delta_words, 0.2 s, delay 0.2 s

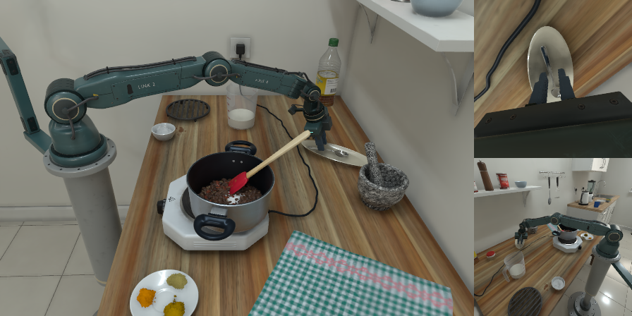R 304 646 1024, 35 93 13, 41 -28 87, 20. Camera 678, 1 57 82, 100 -2 0

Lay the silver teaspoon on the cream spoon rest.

R left 12 up 57 near 5 open 47
